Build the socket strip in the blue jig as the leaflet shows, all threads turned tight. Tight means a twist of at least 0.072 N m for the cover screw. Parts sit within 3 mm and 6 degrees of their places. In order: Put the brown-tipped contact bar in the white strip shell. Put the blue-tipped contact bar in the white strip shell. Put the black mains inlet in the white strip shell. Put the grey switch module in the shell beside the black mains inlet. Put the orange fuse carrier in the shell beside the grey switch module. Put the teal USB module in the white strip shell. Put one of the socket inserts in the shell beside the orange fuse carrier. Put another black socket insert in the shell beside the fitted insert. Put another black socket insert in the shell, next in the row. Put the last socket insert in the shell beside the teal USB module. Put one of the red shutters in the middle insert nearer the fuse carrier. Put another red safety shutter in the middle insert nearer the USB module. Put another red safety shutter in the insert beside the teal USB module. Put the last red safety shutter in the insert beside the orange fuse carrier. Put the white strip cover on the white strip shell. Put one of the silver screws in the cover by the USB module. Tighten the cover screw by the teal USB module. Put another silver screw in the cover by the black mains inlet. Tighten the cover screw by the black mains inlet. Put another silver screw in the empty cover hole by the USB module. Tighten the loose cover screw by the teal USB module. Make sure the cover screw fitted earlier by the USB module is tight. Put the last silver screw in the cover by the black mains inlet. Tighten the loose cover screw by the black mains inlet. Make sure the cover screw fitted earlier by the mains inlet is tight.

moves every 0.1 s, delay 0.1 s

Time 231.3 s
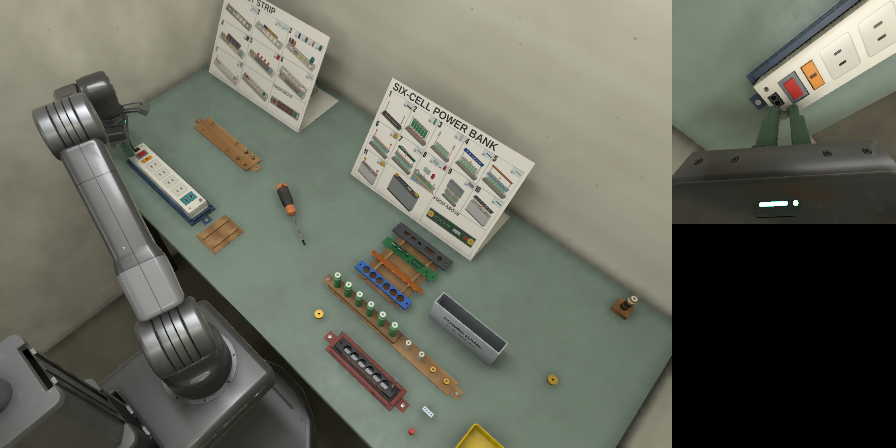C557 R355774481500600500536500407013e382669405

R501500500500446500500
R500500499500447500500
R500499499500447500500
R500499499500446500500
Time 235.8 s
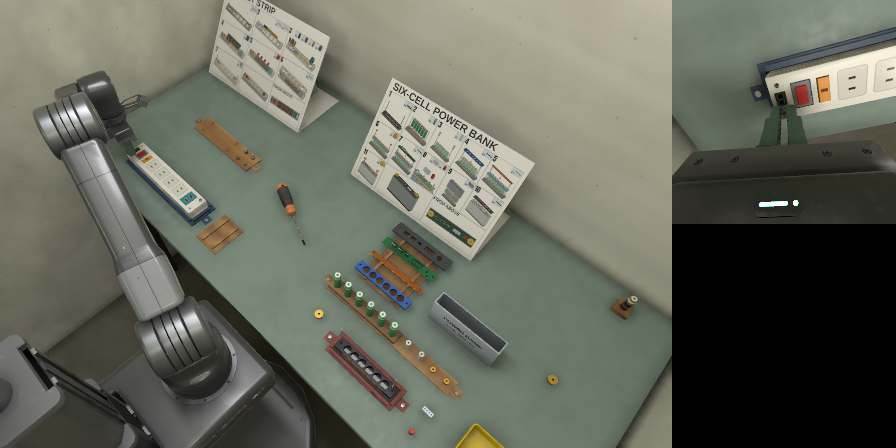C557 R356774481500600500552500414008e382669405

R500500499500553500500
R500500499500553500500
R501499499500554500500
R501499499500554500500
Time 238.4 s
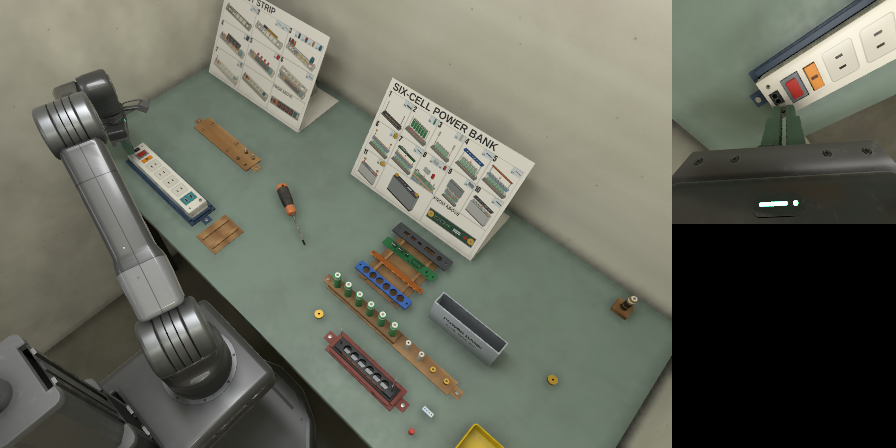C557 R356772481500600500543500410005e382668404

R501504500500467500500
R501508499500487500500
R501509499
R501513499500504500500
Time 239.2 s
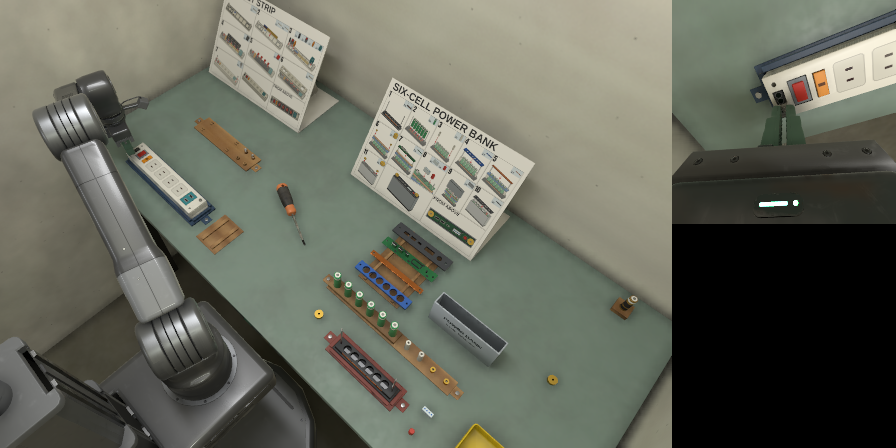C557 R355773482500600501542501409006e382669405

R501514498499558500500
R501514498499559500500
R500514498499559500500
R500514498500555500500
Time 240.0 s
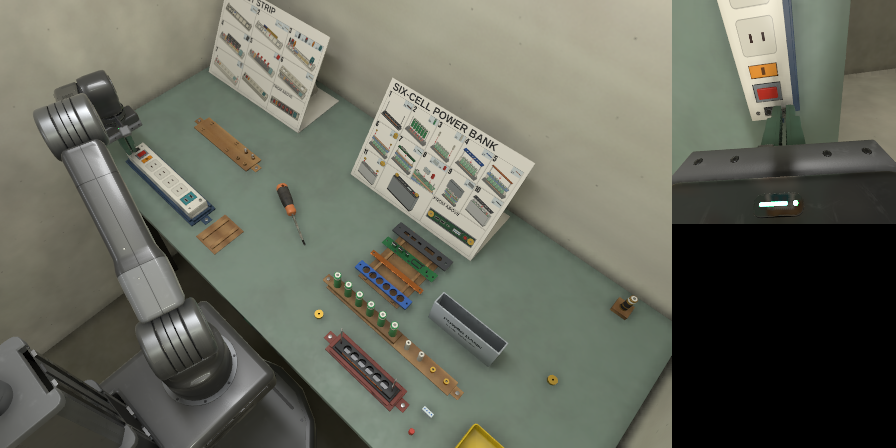C557 R356773482500600501427501432005e382669405

R500513498
R499506498
R499498498499496500500
R499497498500476500500
R500497498500456501500
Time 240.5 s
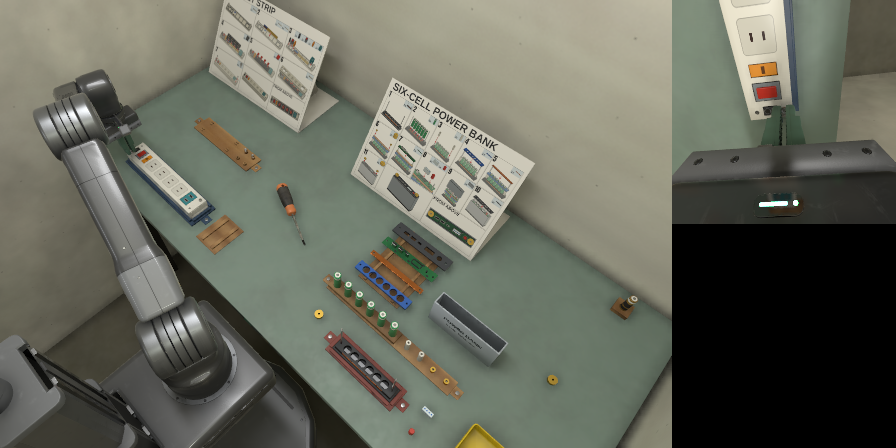C557 R355773482501600500432500427005e382669405

R501498498500446501500
R502498499500444500500
R501499499500443500500
R500499499500443500500
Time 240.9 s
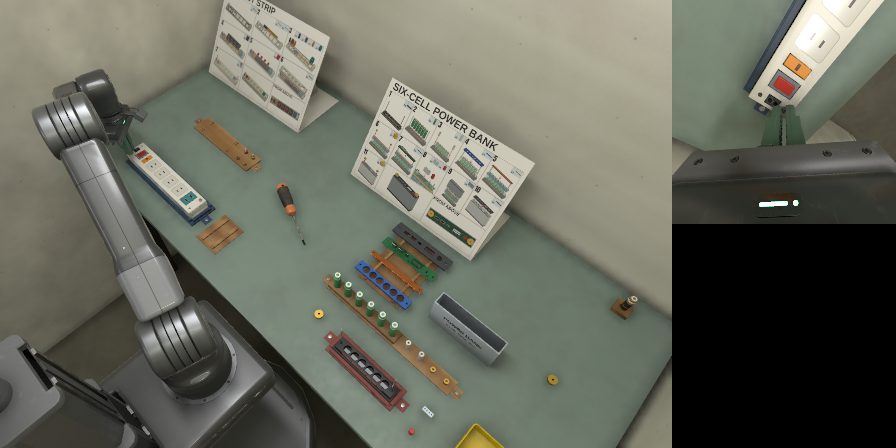C557 R356772481500600500503500400005e382668405

R500500499500443500500
R501501499500447500500
R501505499500466500500
R500509499
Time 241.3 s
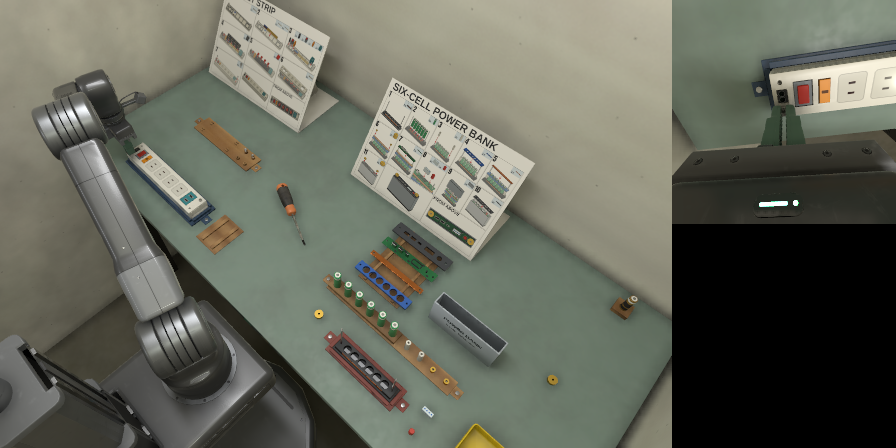C557 R356773481500600500573500431005e382668404

R500513498499498500500
R500518498
R500523498
R499527497498505500500
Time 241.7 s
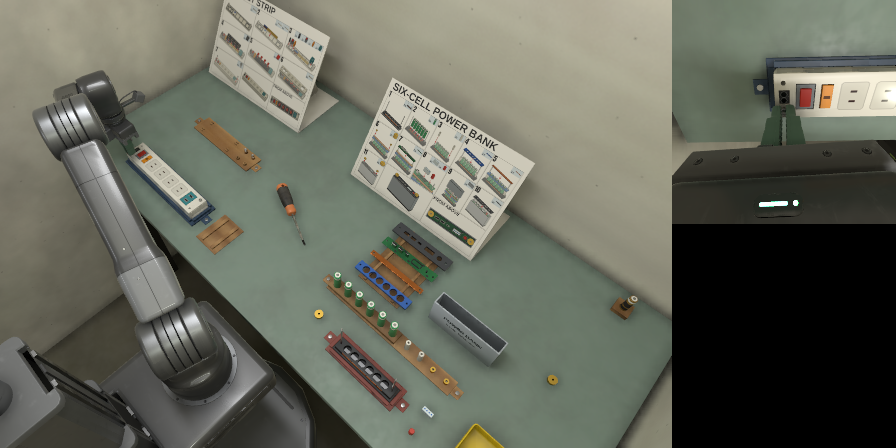C557 R356773481500600500576500435005e382669405

R499528497498524500500
R500528497498545500500
R500528497498556500500
R501528497498558500500
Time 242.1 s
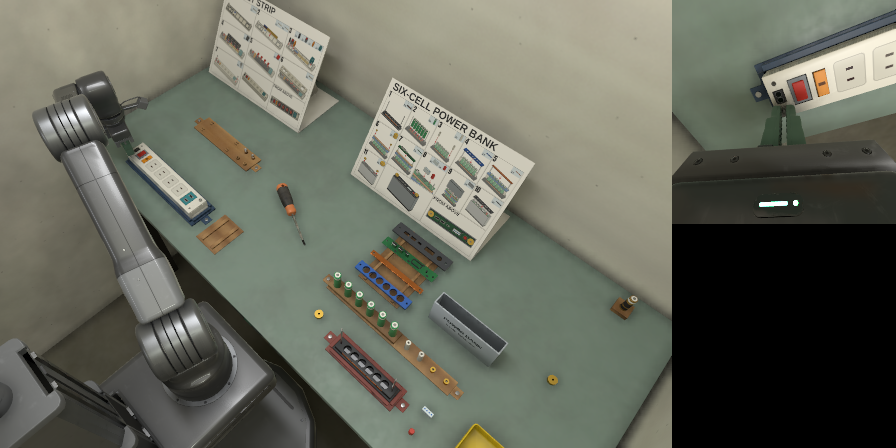C557 R355773481500600501552501414005e382670405

R501528497497558500497
R502528497497558500500
R502527496497558500497
R500500502500501500505
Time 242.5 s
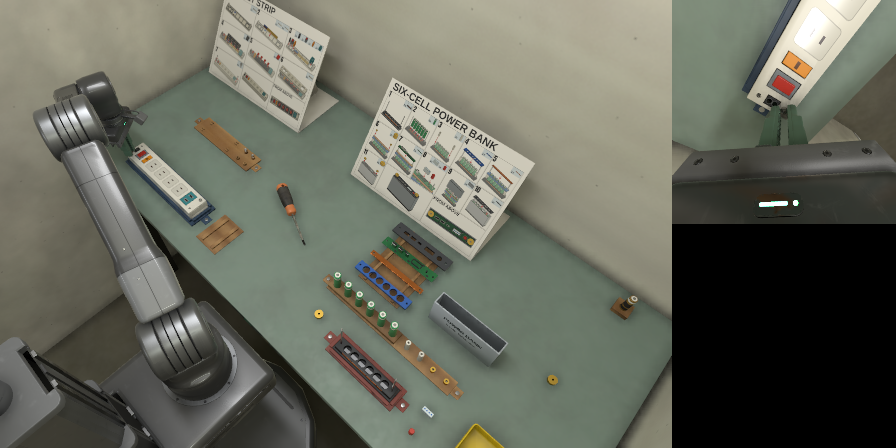C557 R355774482500600500490500401008e381670405

hold
hold
hold
hold
R501501500501501500510
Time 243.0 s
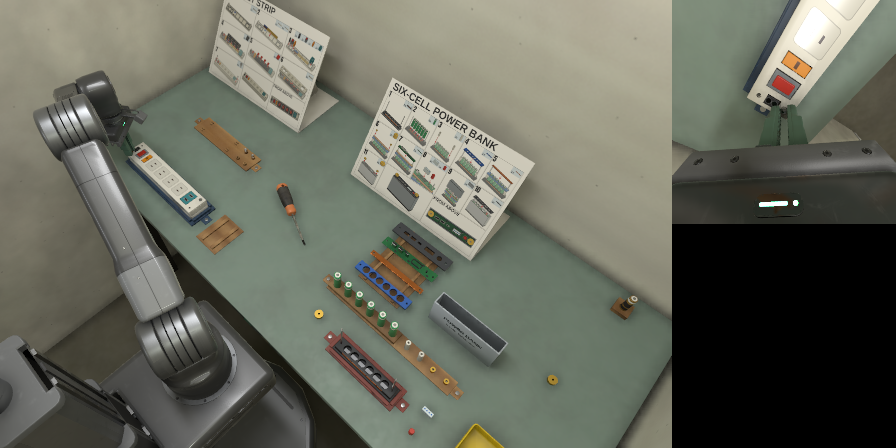C557 R355774482500600500489500401008e382670405

R501501500501501500505
hold
hold
hold
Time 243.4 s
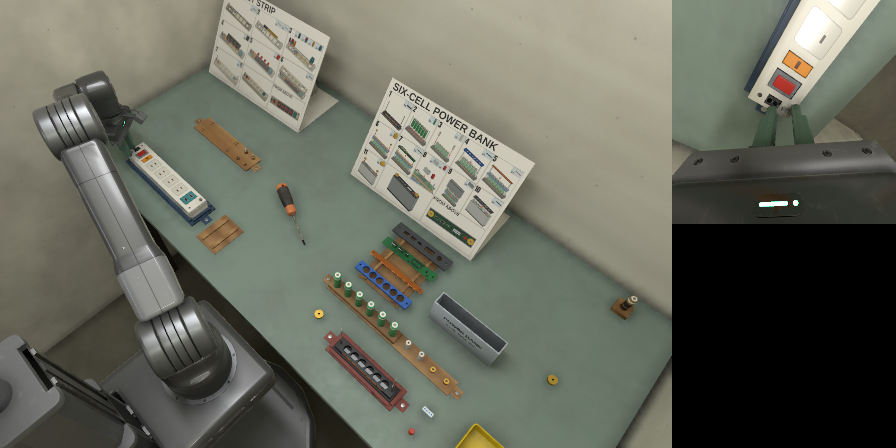C557 R355774482500600501489501401018e381670405

hold
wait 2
R503500499
R503500499500488500500
R503500499500470500500
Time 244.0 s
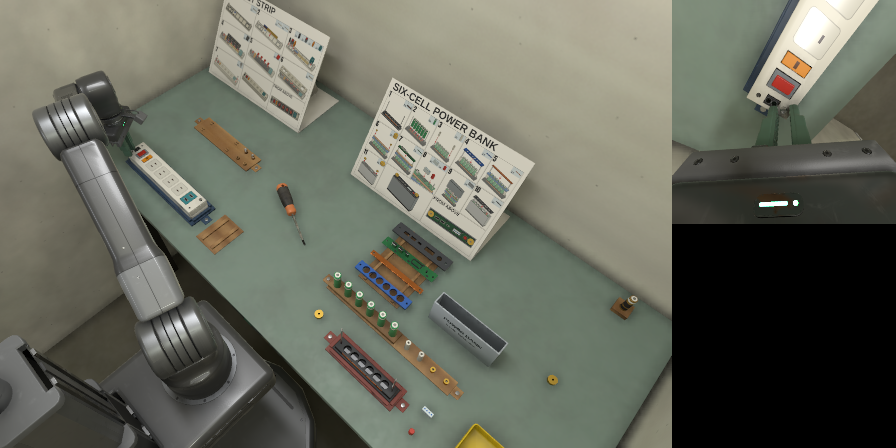C557 R355774482500600501489501401013e382670405

R502500499500458500500
R502500499501454500500
R501500500501453500500
R501501500500453500500
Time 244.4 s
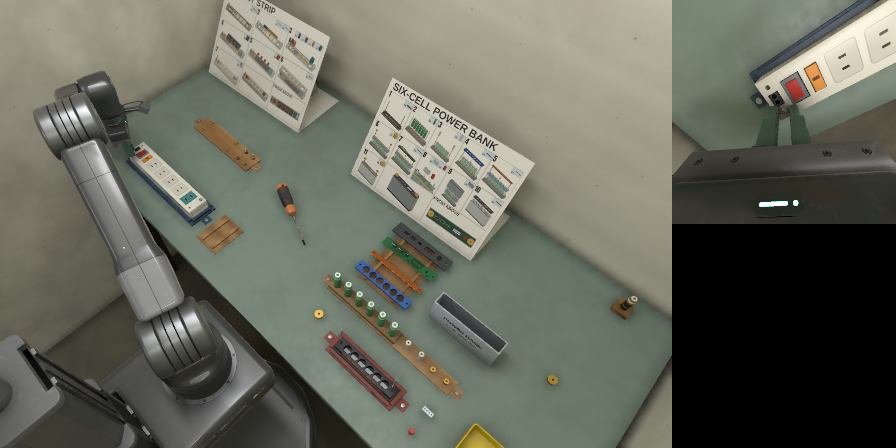C557 R355774482500600500542501409013e382669405

R501501500500454500500
R501501500501454500487
R501501500501465500500
R501501500500483500500
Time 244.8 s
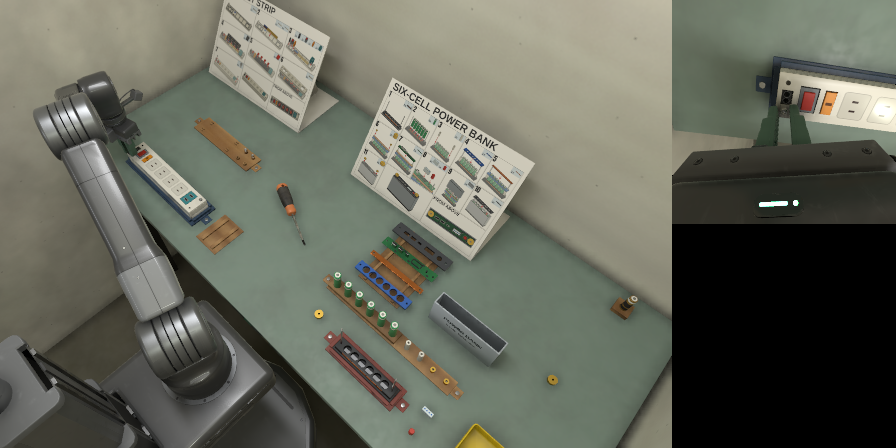C557 R355774482499600500590501456013e382669405

hold
hold
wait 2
R501505500
R500511500
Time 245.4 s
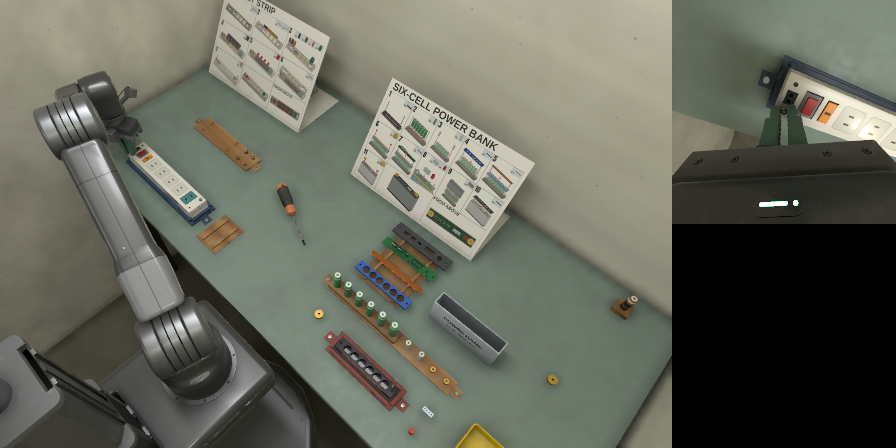C557 R356774482499600500595501470008e382669405

R500514500500515500500
R500514500500538500500
R501514500500553501500
R501514499500558501500
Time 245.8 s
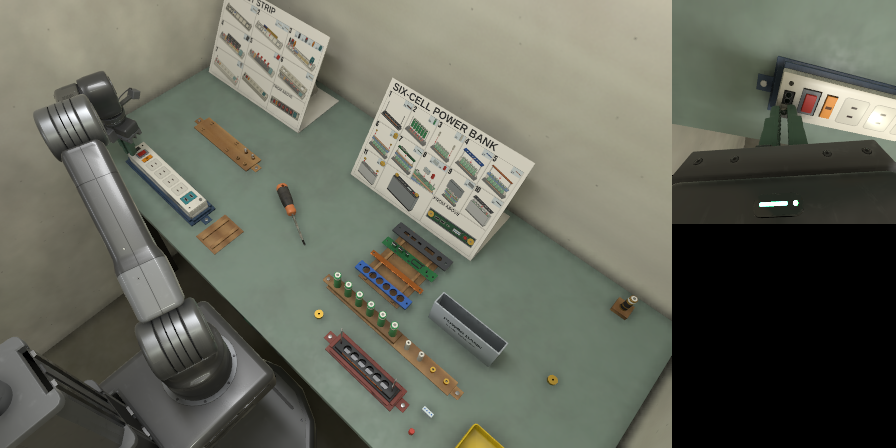C557 R355774482500600500585500448008e382670406

R501514499500559501500
R500514498500559501500
R500514498500559501500
R499514498500558501500
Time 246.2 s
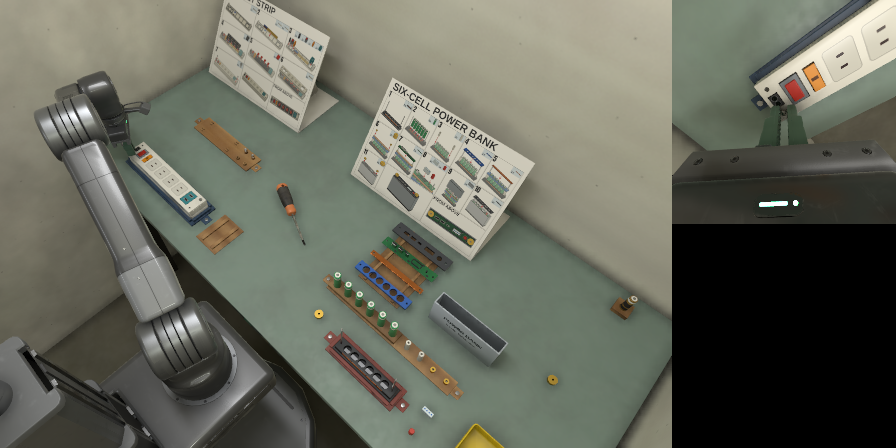C557 R356774482500600501519501402008e382670406

R499514498500558501500
R499514499500559501500
R499514499500545501500
R499514499500522501500
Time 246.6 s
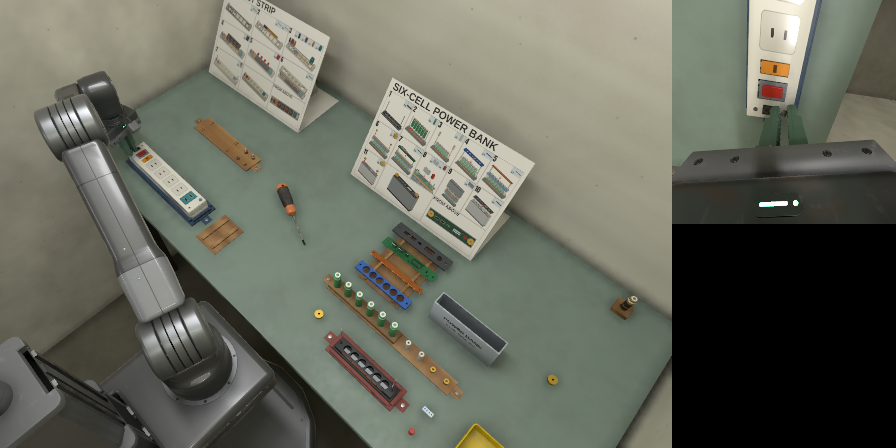C557 R356774482500600500449500414009e382670406

hold
hold
R500508499
R500502499500501501510
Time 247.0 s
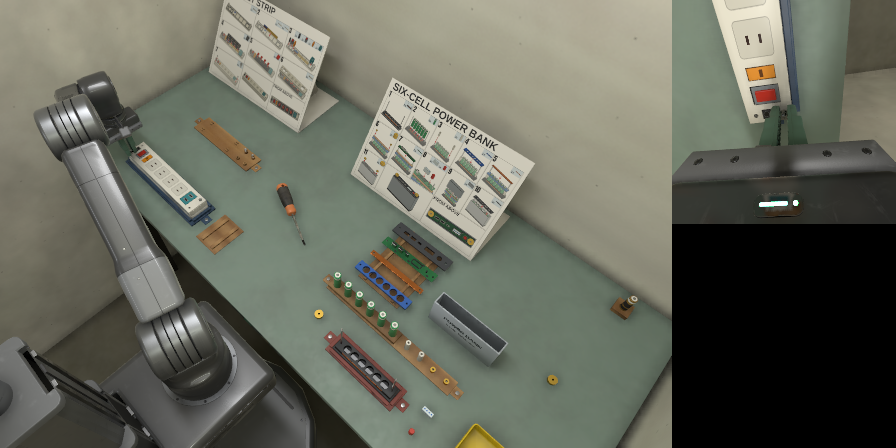C557 R356774482500600500427500432008e382670406

R500501499500501500505
hold
hold
hold
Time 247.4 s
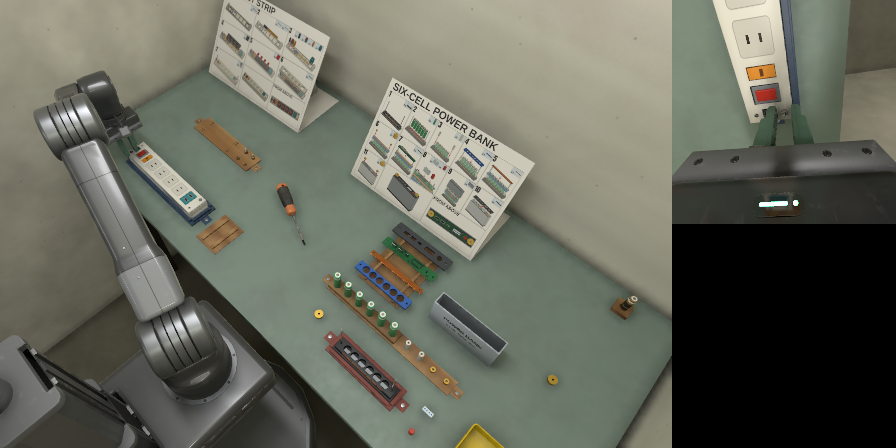C557 R356774482500600500426500432015e382670405

hold
hold
R500500499
R500500500500496500500
R500500500500477500500
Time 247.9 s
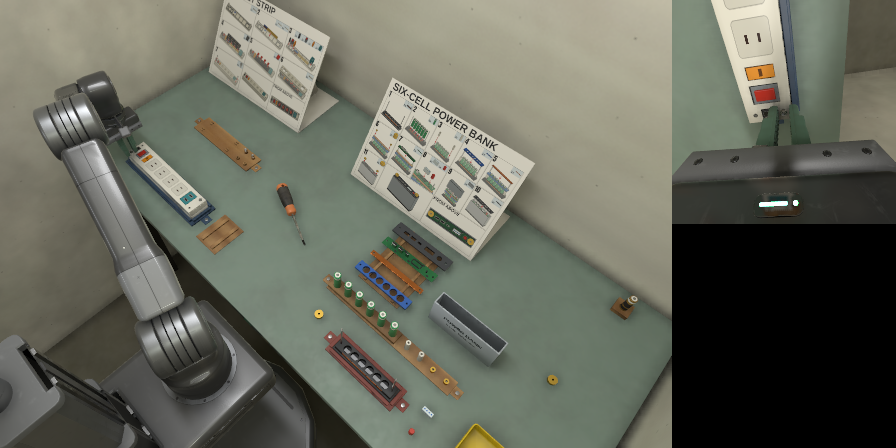C557 R356774482500600500427500432013e382669405

R500500499501457500500
R501500499501446500500
R501501499500444500500
R501501500500443500500
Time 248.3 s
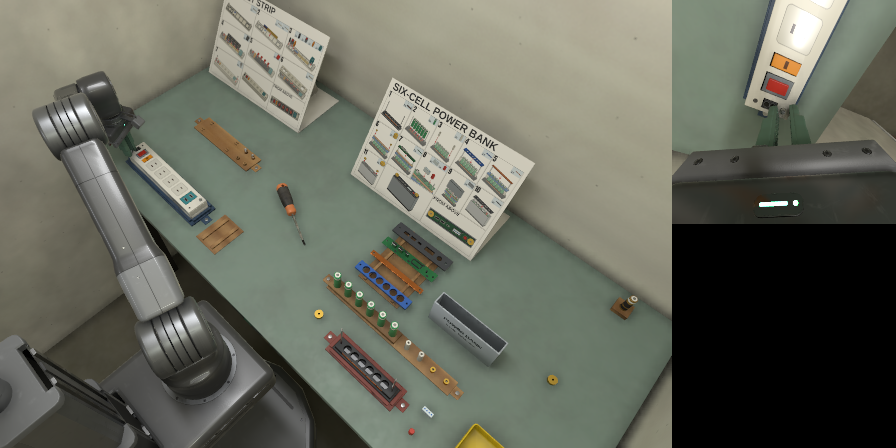C557 R355774482500600501471501404013e382669405

R501501500500447500500
R502501500500466500487
hold
hold
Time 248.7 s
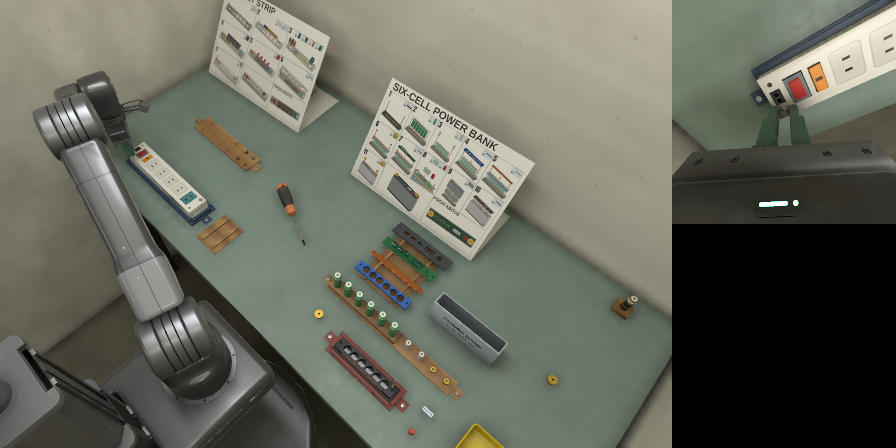C557 R355774482499600500541500409013e382670405

hold
hold
R501501501501500500500
R501506500
R501515500
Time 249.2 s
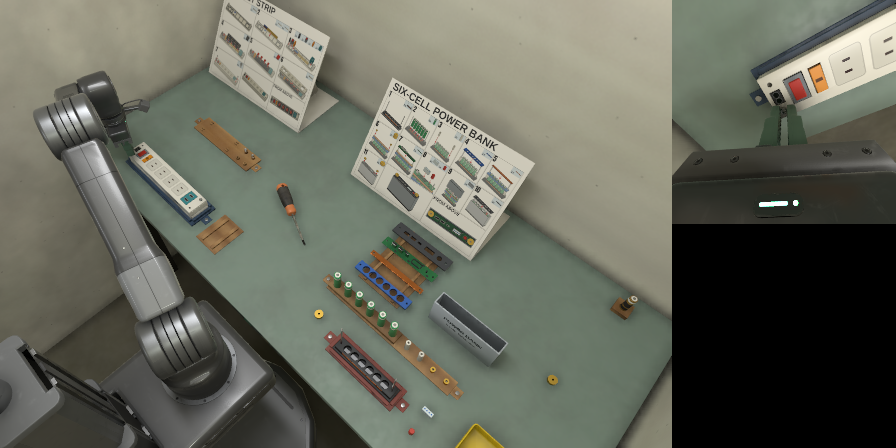C557 R355774482500600500541500409008e382670405

R501520500500513500500
R501520500500536501500
R501520500500552501500
R500520499500558501500
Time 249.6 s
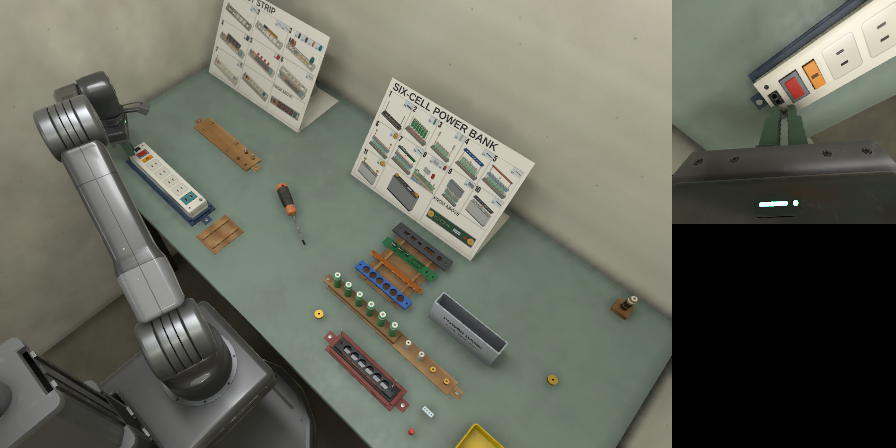C557 R355774482500600500529500404008e381670406

R500520499500559501500
R500520499500559501500
R499520499500546501500
R499520499500524501500
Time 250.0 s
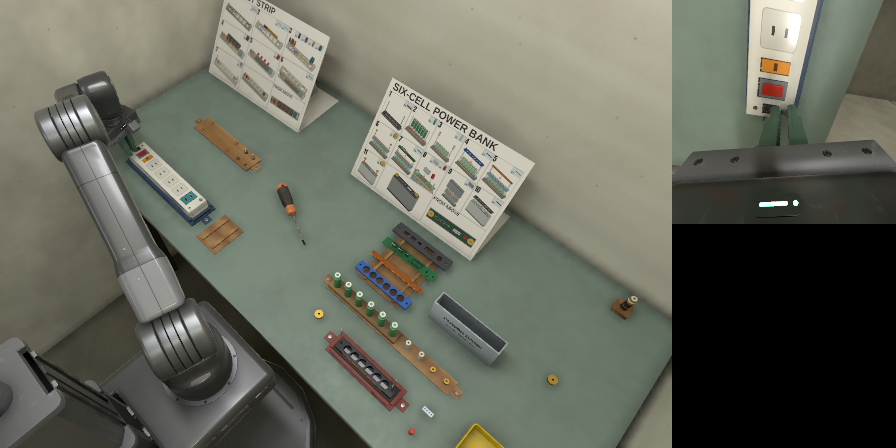C557 R356774482500600501442501419008e382670406

hold
hold
hold
R499511499
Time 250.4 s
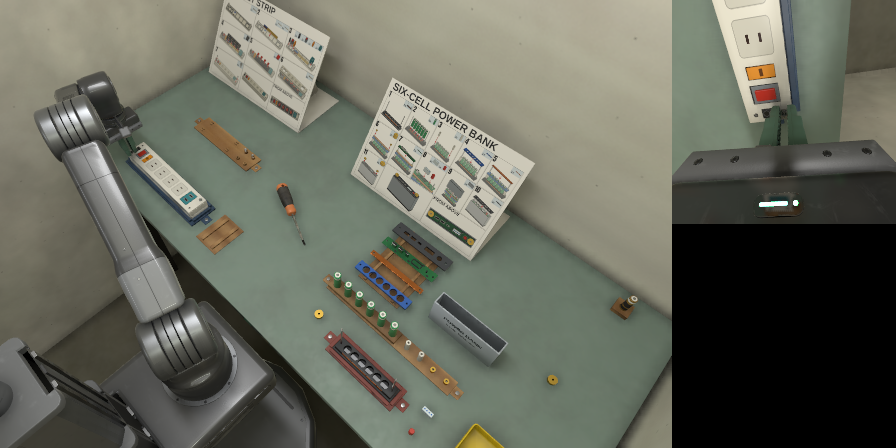C557 R356774482500600501427501432008e382670406

R499503499500501501510
R499501499500501501505
hold
hold
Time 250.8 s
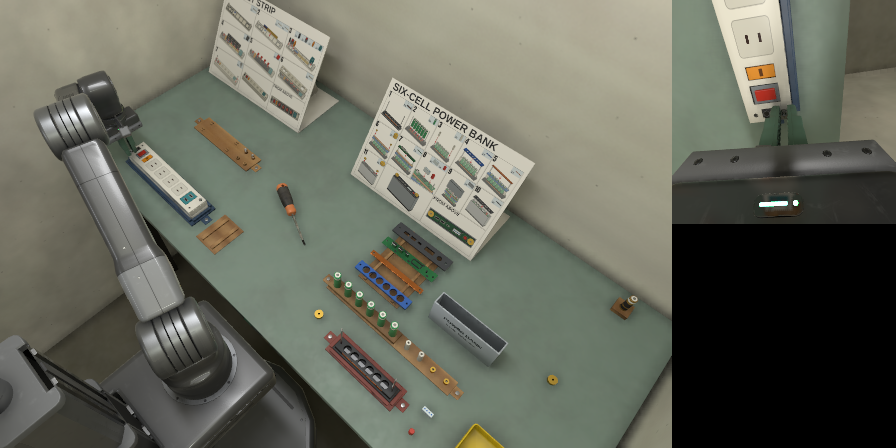C557 R356774482500600500426500432008e382670405

hold
hold
R500499499
R500493499500501500500
R502486499500499500505
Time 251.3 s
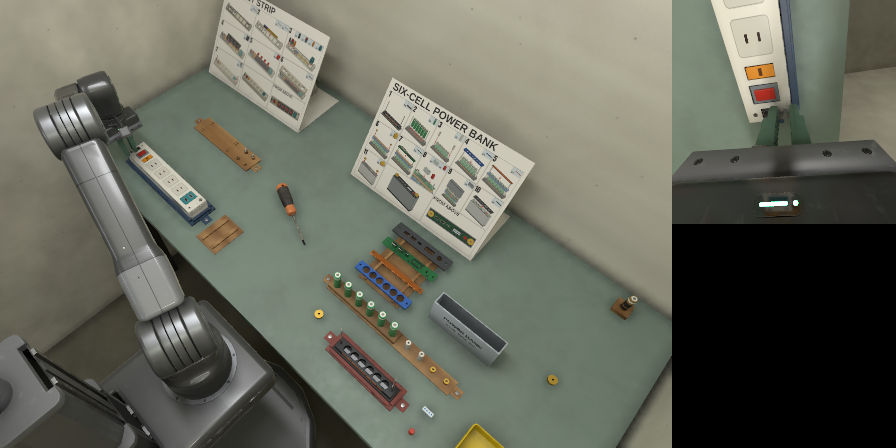C557 R355774482500600501426500432013e382669405

R511482500500489500500
R524484501500478500500
R537488503501469500500
R544492503500464500500
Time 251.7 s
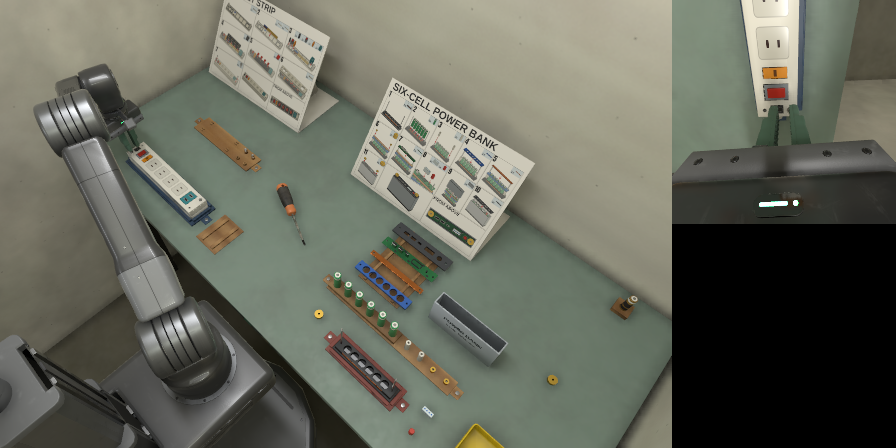C557 R360768482500600500438500422013e385665404

R548495504500461500500
R549497504500461500500
R549498504500461500500
R548499504500461499500
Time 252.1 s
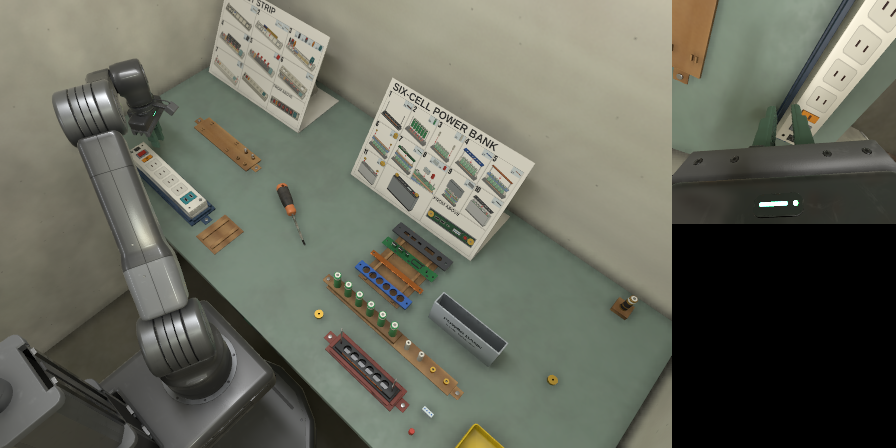C557 R377766484499600501481500402018e396660405

R548500504500460499500
R548501504500460500500
R548502504500461500500
R548503504501461499500
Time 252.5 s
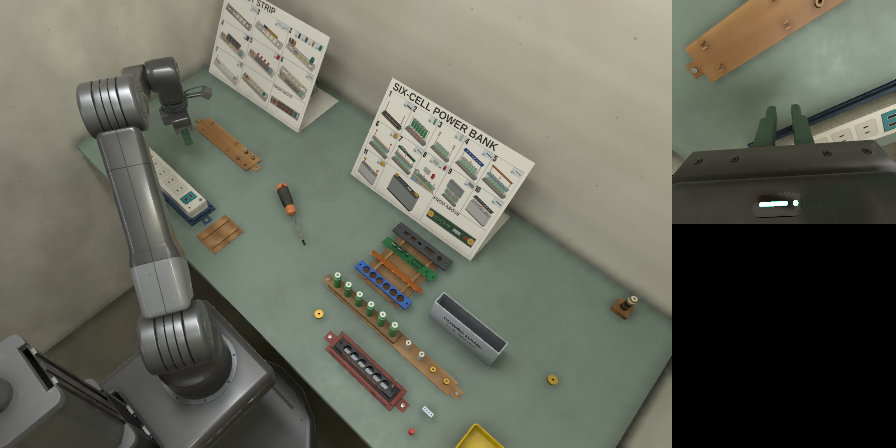C557 R400766486499600500545501411018e406658407

R548504504501461499500
R548505503500461500500
R547507503500461500500
R544510503500463499500
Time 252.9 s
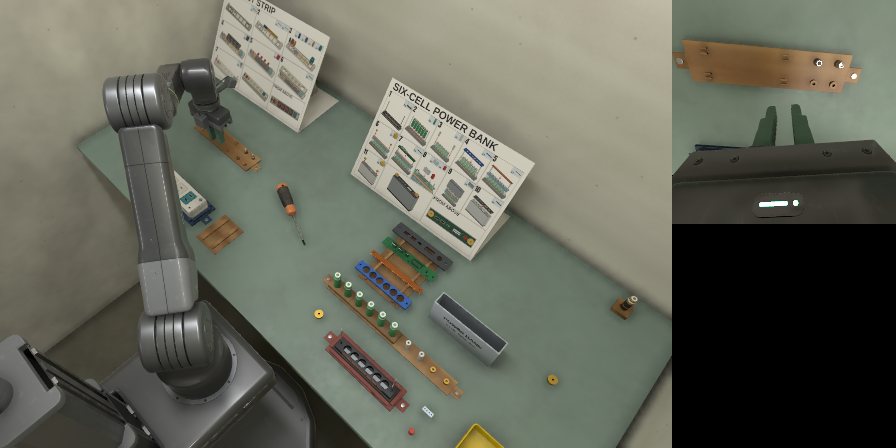C557 R418767488499600501582501443018e416659410

R534512502501469499500
R523514501501476500500
R511512500500486500500
R504509500
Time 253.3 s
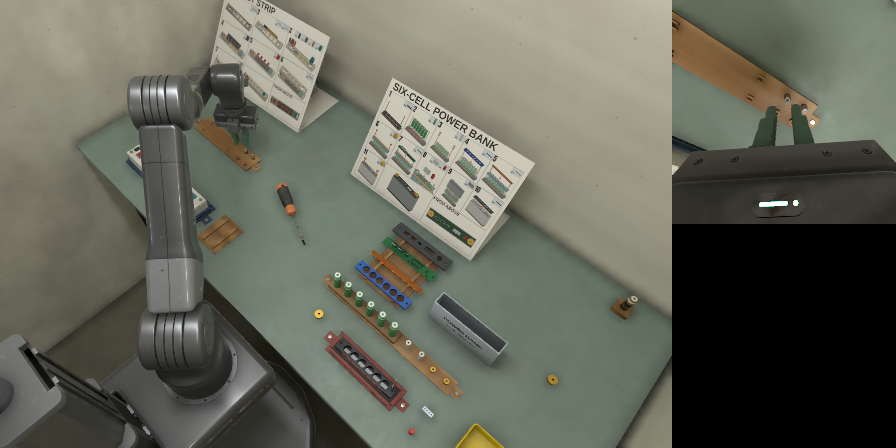C557 R436773490499600501600501493018e424662413

R500505499
hold
hold
hold
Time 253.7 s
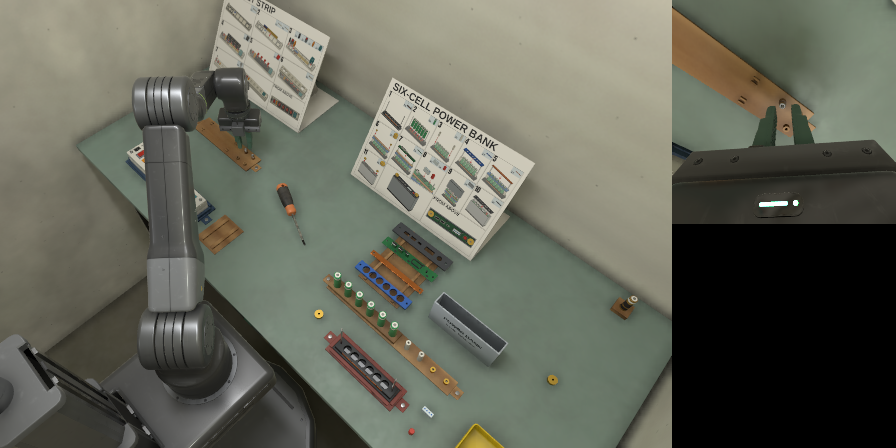C557 R437776490499600500600501497018e424664414

hold
R499506499
R499512499
R499513499
R500508499
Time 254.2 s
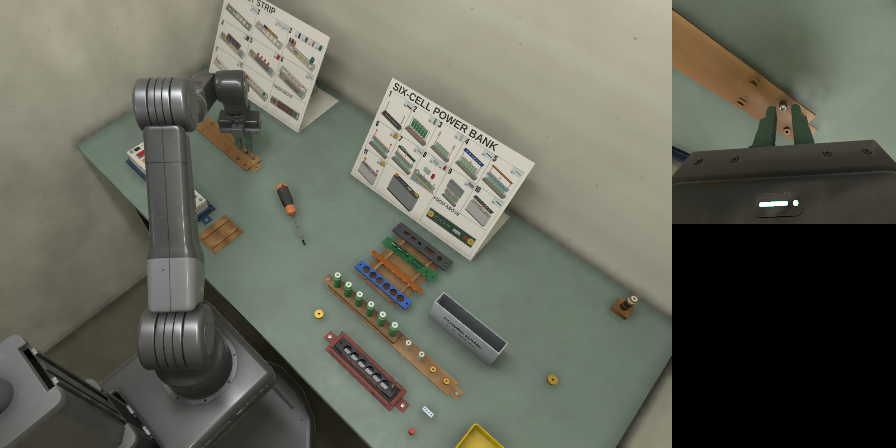C557 R436779490499600500600501497018e424666415

R500504498
hold
hold
R500499499501500500482
